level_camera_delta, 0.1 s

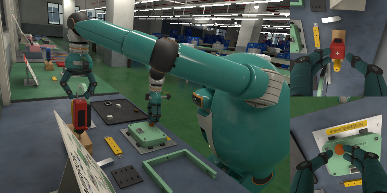R 71 405 883, 0 100 0, 34 0 -94, 23, tips 0 -22 145, 12 18 146, -12 18 146. L -213 234 665, -1 100 0, -87 -1 -49, 35, tips 0 27 145, 12 -25 146, -12 -25 146. Base. Camera 483, 3 31 95, 100 -9 0

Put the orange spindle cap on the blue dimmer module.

R478479526500513500521t500490500i500512500m500512500 L500500500500500500501t500500500i500500500m500500500 B500500500
